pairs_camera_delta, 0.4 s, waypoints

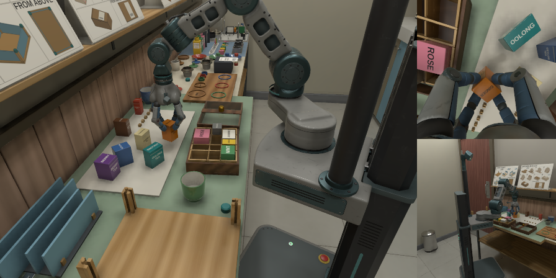R -144 -55 1025, 3 84 54, -83 -28 48, 40, tips 0 -29 156, 27 0 156, 0 30 157, -27 0 156. Base. Camera 600, -2 -84 -54

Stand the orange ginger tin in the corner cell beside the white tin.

position x=+59 y=-43 z=-28 rotation rx=-0.1 ry=-6.7 rz=-3.9 grip=-14 thumb thumb_x=+0 thumb_y=+8 thumb_z=-3 index index_x=-10 index_y=+0 index_z=-4 middle middle_x=+0 middle_y=-13 middle_z=-5 ring ring_x=+10 ring_y=+0 ring_z=-4 | base forward=+0 left=+0 turn_left=+0.0
